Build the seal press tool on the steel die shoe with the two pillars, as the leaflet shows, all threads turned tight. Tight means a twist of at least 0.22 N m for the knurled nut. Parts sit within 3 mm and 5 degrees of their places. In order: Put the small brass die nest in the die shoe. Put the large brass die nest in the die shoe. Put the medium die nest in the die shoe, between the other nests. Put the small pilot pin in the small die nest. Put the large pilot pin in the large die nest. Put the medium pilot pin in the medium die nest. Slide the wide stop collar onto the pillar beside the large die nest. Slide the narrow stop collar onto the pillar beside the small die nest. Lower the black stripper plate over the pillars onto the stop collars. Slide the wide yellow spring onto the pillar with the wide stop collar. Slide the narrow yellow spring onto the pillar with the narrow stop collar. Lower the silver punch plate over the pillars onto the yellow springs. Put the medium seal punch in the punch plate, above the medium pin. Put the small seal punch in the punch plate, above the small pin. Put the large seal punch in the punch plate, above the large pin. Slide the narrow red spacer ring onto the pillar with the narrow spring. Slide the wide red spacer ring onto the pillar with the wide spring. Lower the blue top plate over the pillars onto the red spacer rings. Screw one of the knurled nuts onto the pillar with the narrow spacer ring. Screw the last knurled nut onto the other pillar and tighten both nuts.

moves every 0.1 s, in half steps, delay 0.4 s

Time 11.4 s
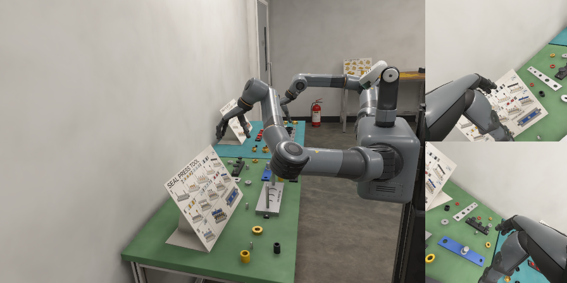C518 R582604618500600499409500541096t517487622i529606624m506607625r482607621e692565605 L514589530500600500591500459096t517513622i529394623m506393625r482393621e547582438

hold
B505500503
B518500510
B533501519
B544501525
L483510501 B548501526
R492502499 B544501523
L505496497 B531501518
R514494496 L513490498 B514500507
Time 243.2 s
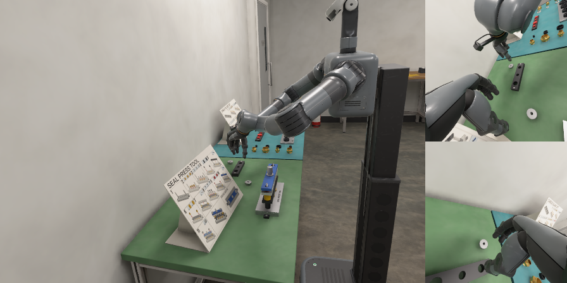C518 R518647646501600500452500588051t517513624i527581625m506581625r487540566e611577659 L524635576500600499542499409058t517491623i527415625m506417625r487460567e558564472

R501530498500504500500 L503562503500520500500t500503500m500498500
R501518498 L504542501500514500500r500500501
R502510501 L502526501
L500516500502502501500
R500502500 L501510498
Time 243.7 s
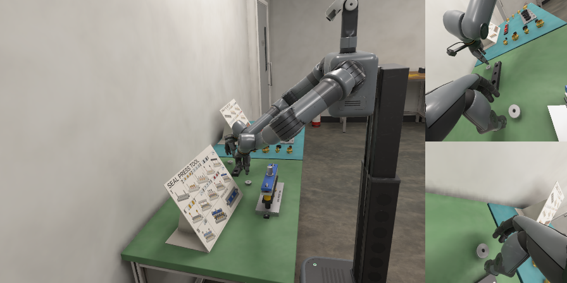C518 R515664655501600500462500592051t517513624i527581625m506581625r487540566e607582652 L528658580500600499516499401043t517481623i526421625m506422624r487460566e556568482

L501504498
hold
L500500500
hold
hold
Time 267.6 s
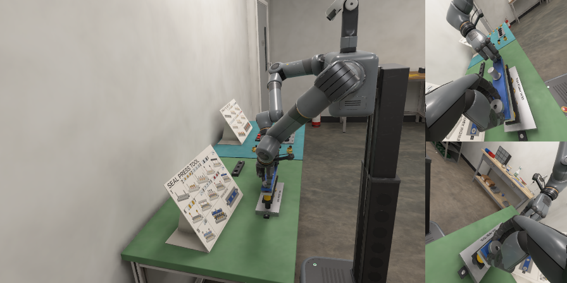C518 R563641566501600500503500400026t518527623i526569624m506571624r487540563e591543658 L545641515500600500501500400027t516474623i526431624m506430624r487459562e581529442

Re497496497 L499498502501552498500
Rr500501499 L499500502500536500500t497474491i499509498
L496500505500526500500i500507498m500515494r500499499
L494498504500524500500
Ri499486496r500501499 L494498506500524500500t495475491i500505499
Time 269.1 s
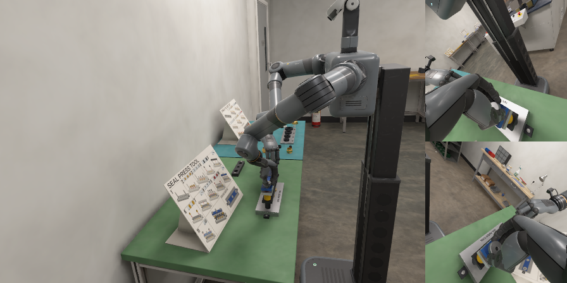C518 R563641566501600501503501400026t518526623i525567624m506570624r487542557e591543657 L546641513501600499419500441016t522468622i525440622m506431624r486457556e568538451

R498502506500500500500 L496500505500476500500t494481492i500505498m500517494
Lt493486494i500506498
Lm500516494
Lt496486494i499507498m500516494
L487500508499498502500m500516494
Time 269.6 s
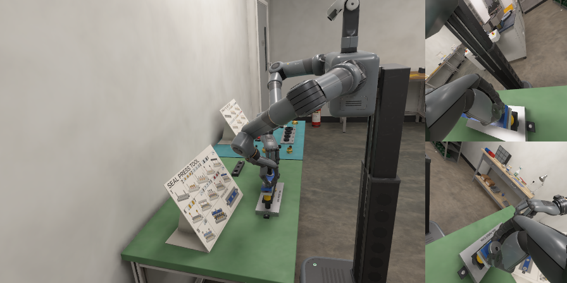C518 R563641566501600501503501400026t518526623i525567624m506570624r487542557e591543657 L546641513501600499404500472000t528456619i524443622m506436624r486457556e565540454

R497502503 L487500508499504502500t495493498i500505499m500513496r500500499
L487500508501514503500t493500500i500501500m500509497
L487500508501522503500t493504502i500499501m500507498
L485500508501524503500t493506502i500498500m500505498
L485500508499518502500t492508503i500498500m500504499r500501501
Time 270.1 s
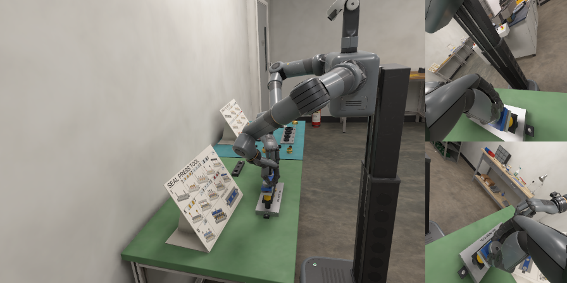C518 R563641566501600501502501400026t517527623i525568624m506571624r487542557e591543657 L547641513502600499409501458000t525454619i524443623m506437625r486457556e566540454

Lt492510503m500503499r500501503
L486500510501502503500t492511504i500499501r500501504
Lt492512504i500499501m500502500r500501504
R496500505 Lr500501504
Rt500526491r500501500 Lt492512504i500499500r500501503
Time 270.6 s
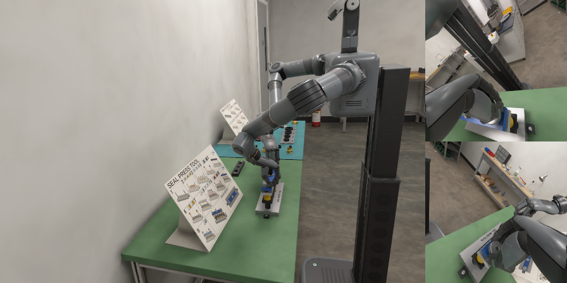C518 R563641566501600501502501400026t517527623i525568624m506571624r487542557e591543657 L547641512502600499403501474000t525454619i525439624m506438625r486457556e564541456

Lt492513504m500501499r500501503
L484500511501506503500
L484502511501516503500r500500502
L484502511501522503500
L486502512501524503500
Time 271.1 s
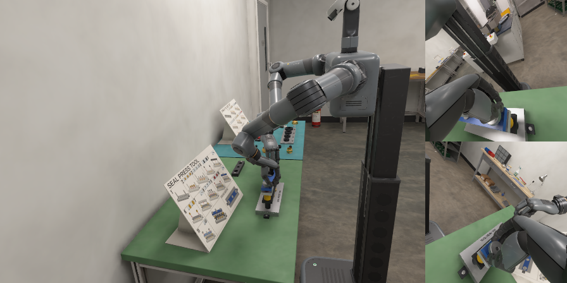C518 R563641566501600501502501400026t517527623i525568624m506571624r486542557e591543657 L548641512502600499403501475000t525454620i525438625m506439625r487459562e564541455

L486500512501520503500t492513504i500501500m500501500r500500501
Lt492516504i500500501m500498500
Li500499500
hold
L485500514t492519505r500500501
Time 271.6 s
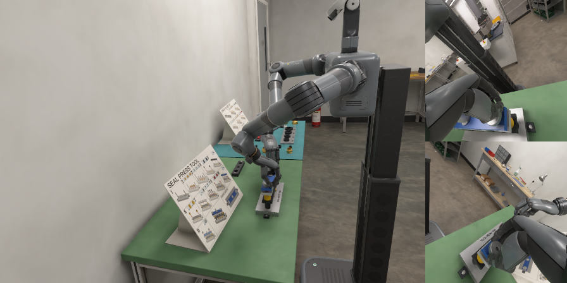C518 R563641566501600501502501400026t517527623i525568624m506571624r486543557e591543657 L547641512502600499400502491000t525453620i525437624m506439624r487459565e562542458

L496500505500500500500t490522505
Lt489526505r500500501
Lt487526504
Lt487526503
Lt486526503
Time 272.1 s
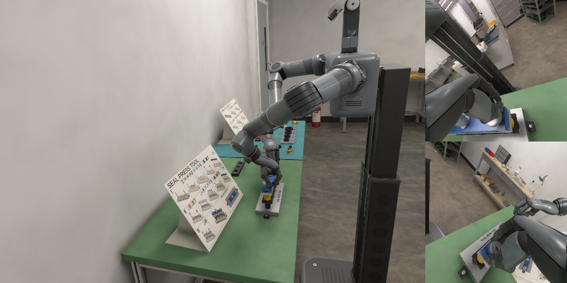C518 R563641566501600501502501400026t517527623i525568624m506571624r486543557e591543658 L548641512502600499400502493001t525454619i525437624m506437624r487459566e562542457

Lt486527503
Lt486527502
Rt502526491 Lt486526501i500499500m500498500
L480504517t485533499i501493500m500492500
L472504522503502505500t485540497i501488500m500487500
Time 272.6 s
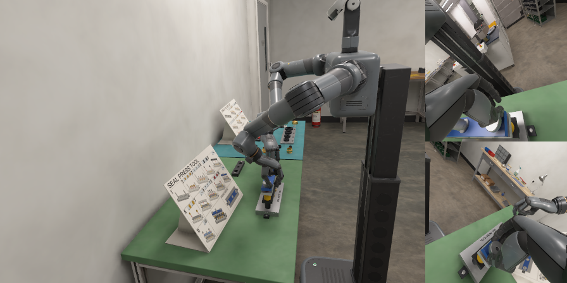C518 R563641566501600501502501400026t517527623i525567624m506571624r486543557e591543658 L549641511503600498400502493013t520466622i525437624m506437624r487459566e563542457

L469504524t485545495i501488500m500488500
Lt484545495
R495502503
R494502504 Lt493515497
Lt508485504
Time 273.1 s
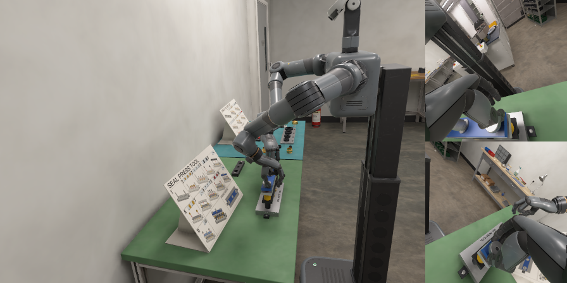C518 R563641566500600501502501400026t517527623i525567624m506571624r486543557e591543657 L549640511502600498400502493027t520470622i526427625m506427624r487459566e563542457

R497500503 L506498496t511478505
Rt502524492i499484495m500485495 L504498493500498500500t508483503
Lt504488500
hold
hold
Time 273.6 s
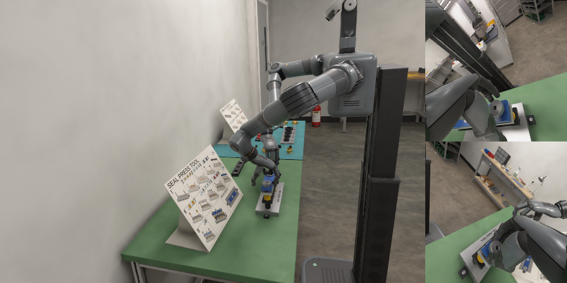C518 R563641566501600500502500400026t517528623i525569625m506572624r486543557e591543658 L545641514501600499400501494062t510501622i526423625m506422624r487459566e561543459

L499500502
hold
L499500502
hold
R497502503 L499500504
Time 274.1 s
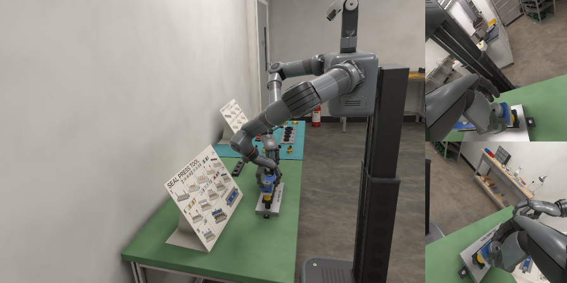C518 R563641566501600500503500400026t517527623i525568624m506571624r486543557e591543657 L546641513501600499400501493046t516485623i526422625m506422624r487459566e562543458

hold
hold
L498500499500460500500
L500502500499416502500
L501500498500398500500e545470454
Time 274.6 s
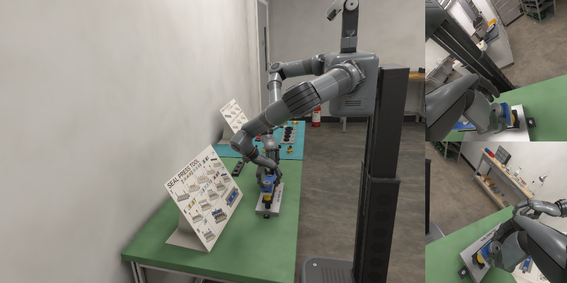C518 R563641566501600500503500400026t517527623i525568624m506571624r486543557e591543657 L546641514501600499400501493046t516485623i526422625m506422624r487459566e562543458

R497500503 L501500498500400500500
L500500500500398500500
L501500503500398500500
L502498501500402500500
L502500501499408502500
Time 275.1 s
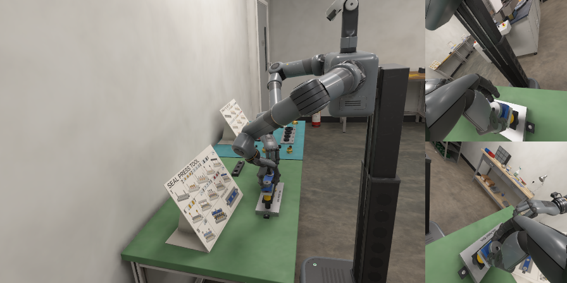C518 R563641566501600501503501400026t517527623i525568624m506571624r486543557e591543657 L546641513500600499421500439046t516485623i526422625m506422624r487459566e570538450

L501500503501438503500
hold
L497500501502496501500
L498500499
hold
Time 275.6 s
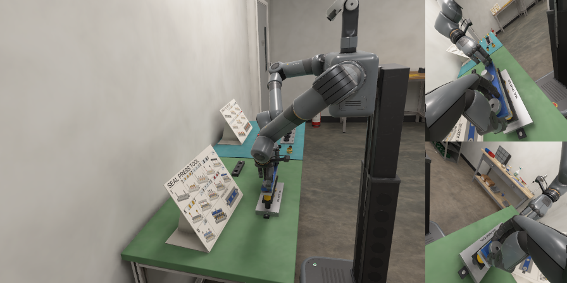C518 R563641566501600501503500400026t517527623i525568624m506571624r486543557e591543657 L546641513501600498496498400046t516485623i526422625m506421625r487459566e582530442

Li500501500
L496498505500498500500t500494500i499507500m500501500
L492496510t500489500i499512500m500501500
L492496510t500489500i499512500m500499500
Lt500490500i500499500m500499500
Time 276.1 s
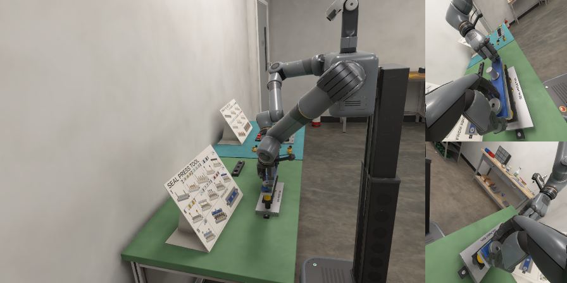C518 R563641566501600500503500400026t517527623i525568624m506571624r486543557e591543657 L546641514500600499501499400046t516485623i526422625m506421625r487459566e583530442

Lt501498499i500502499m500504499
L497500501t502488496i499508497m500510498r500500498
Lt502478493i499515496m500514497r500500497
Lt502480494i499513497m500509498
Lt502478493i499514496m500508498r500500497
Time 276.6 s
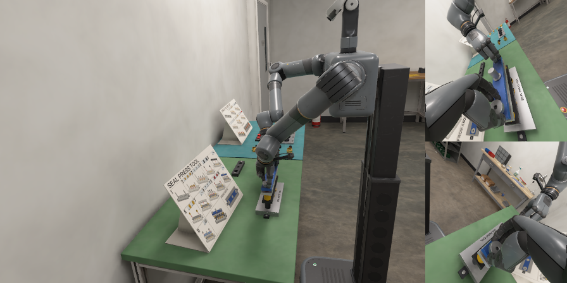C518 R563641566501600501503500400026t517527623i525568624m506571624r486543557e591543657 L545640515501600499502499400033t516475624i526430625m506421625r487459566e582530442

Lt502476492r500500497
Lt502473491i499516496m500511497r500500497
L496500501499522502500i499517495r500500497
L496500501499552502500e472512516
L497500503500568500500i499518495r500499497
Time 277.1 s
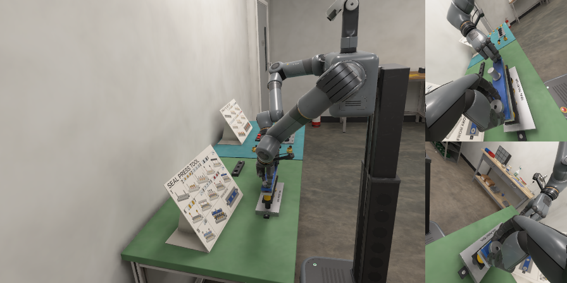C518 R563641566501600501503501400026t517527623i525568624m506571624r486543557e591543657 L545641515501600499502499400027t517474623i525432624m506429623r487459562e582530442

L499500502501570498500
L500498500501556498500
L495498503500538500500t498474491r500499499
L494500504498526499500
L494500504500524500500
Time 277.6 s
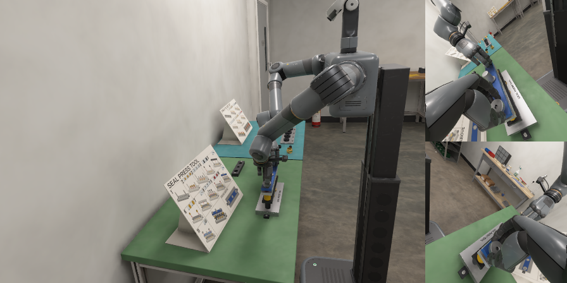C518 R563641566501600500503500400026t517527623i525568624m506571624r486543557e591543658 L545641515500600499466499406026t520474623i525432625m506430623r487459558e576534445

L494498504499526502500t495475491i499514496m500511496
L492498506499526502500
L491500508500540500500
L491500510500558500500t495476491i499509497m500512496
Rt501525491i499486496 L490498511499568502500e461514536
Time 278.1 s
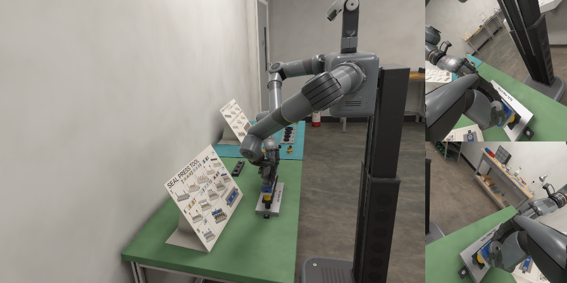C518 R563641566501600501503501400026t517527623i525567624m506571624r486543557e591543657 L546641514501600500438500421023t521472623i525436624m506430624r486458557e572537448

L489498515501570503500t499478492i499508497m500511497
L490498518502556501500
L492496518500538500500t497479492i499509497m500514496
L494496519499528502500
L494496517501524503500
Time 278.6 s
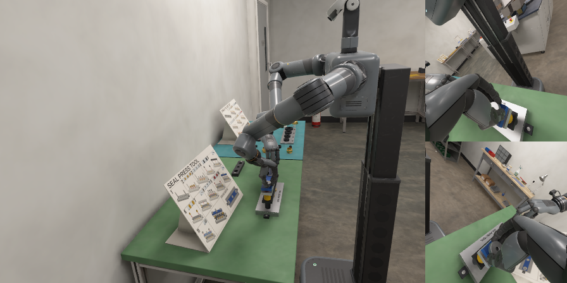C518 R563641566501600501503501400026t517526623i525567624m506571624r486543557e591543657 L546641512500600499409500458014t522466622i525442622m506430624r486458557e565541454

L492496518501524503500t494484494i499510497
L489496520502526501500t493491497i499507498m500510497
L491496520502540501500t492495499i500506499m500508498
L491498520501558503500t491500500i500504499m500506499
L491498520501568503500t491504502i500503500m500504500e474504534
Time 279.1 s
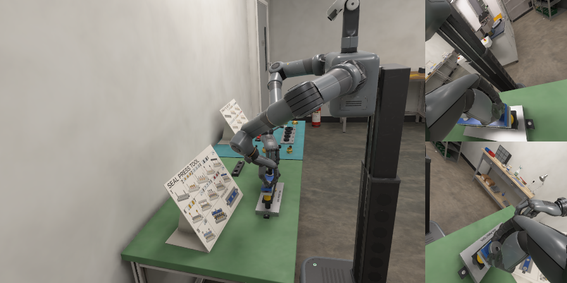C518 R563641566501600501502501400026t517526623i525567624m506570624r486543557e591543658 L546641513500600499401500488002t527457619i524444622m506434623r486458557e562543458

L493498523502570501500t490507503i500503500
L492498525502572501500t490509504i500503500m500501500
L494498525502570501500t489511504m500501500r500500501
L496496526502548501500t489515504i500503499r500501503
L498496527502522501500t490523506i500497499m500500501r500501506
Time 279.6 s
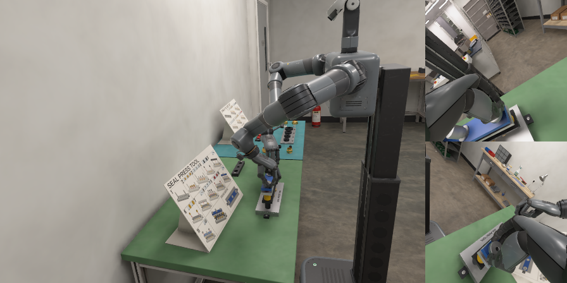C518 R563641566501600501502501400026t517526623i525567624m506570624r486543557e591543658 L545641512500600498406501534000t528453619i525442624m506436624r486458557e558544464

Lt488527506
Lt486531507r500500506
Lt484535507r500501505
Lt482538507
Lt480542506
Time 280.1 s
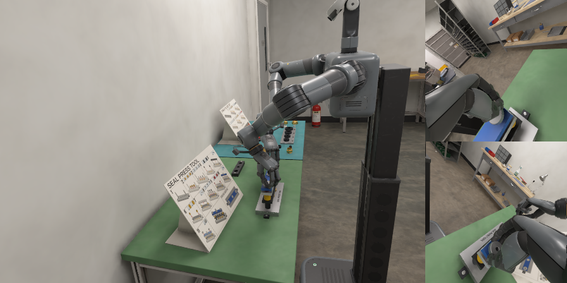C518 R563641566501600501502501400026t517526623i525567624m506570624r486543557e591543658 L545641512501600498427502569000t528450617i525438625m506437625r487459561e556545467

Lt478544505
R497502510 L499500510498500499500t476547504
L498500512t476546503
Lt475541501
Lt476538500
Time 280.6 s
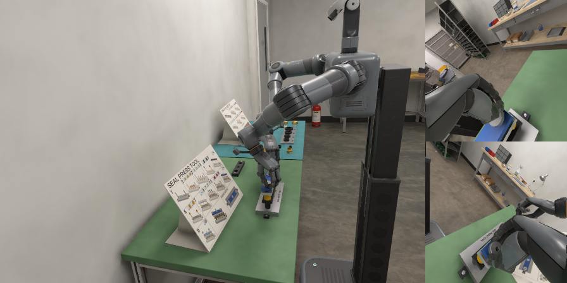C518 R563641565501600501502501400026t517525623i525566624m506570624r486543557e591543658 L545641511501600497427502568000t526454618i525437624m506437625r487460567e556545466

hold
L498504533504504501500t478538499
L497504535504514499500t479538499
L497504535504524499500
L499504535504528499500t479539499
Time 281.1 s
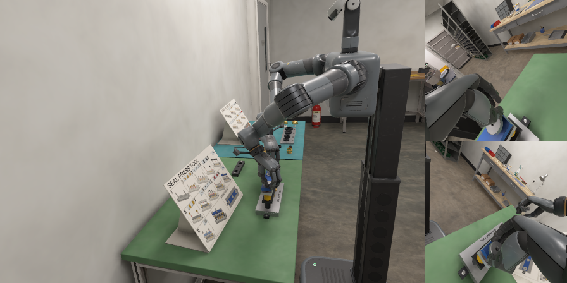C518 R563641566501600501502501400026t517526623i525566624m506570624r486543557e591543658 L545640508501600495426504567008t518462622i525437624m506437625r487460567e557544465

L501504536504526499500
L503504537504518499500
Lt480540499
hold
Lt480541499
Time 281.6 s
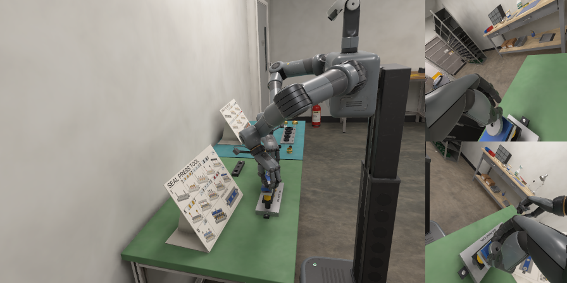C518 R563641565501600501502501400026t517526623i525566624m506570624r486543557e591543658 L544640507501600495437504578008t518462622i525437624m506437625r487460567e556544466

L503504537504504499500
L503504537504514499500
L505504537504524499500
L505504537505528497500
L507504538505528497500t480541499
L507504538504520499500
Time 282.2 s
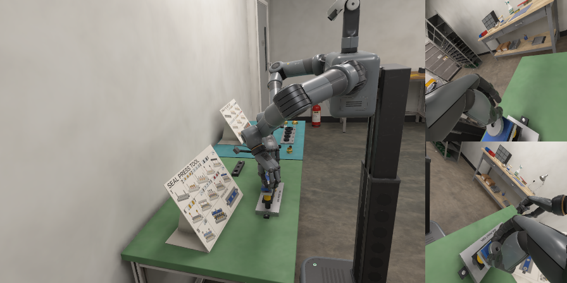C518 R563641565501600501502501400026t517526623i525566624m506570624r486543557e591543658 L544640507501600495443504582008t518462622i525437624m506437625r487460567e556544466

L508504539
hold
hold
Lt481547498i501494500m500494500
Lt482553496i501488500m500488500
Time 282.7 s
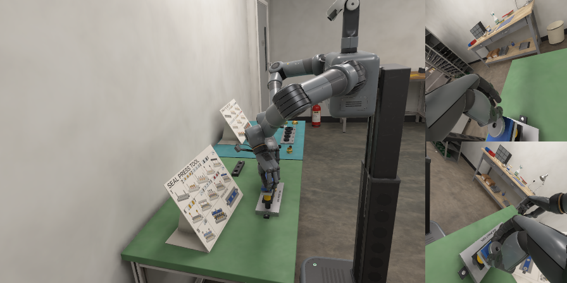C518 R563641565501600501503501400026t517525623i525566624m506570624r486543557e591543658 L544640507500600496456504590007t518461621i525437624m506437625r487460567e556544466

Lt482557495i501486500m500486499
Lt483555495
Lt483552495m500496500
Lt483548496
R499500510498500499500t501528491i499489496m500489496 Lt483545496
Lt484543497
Lt484541498
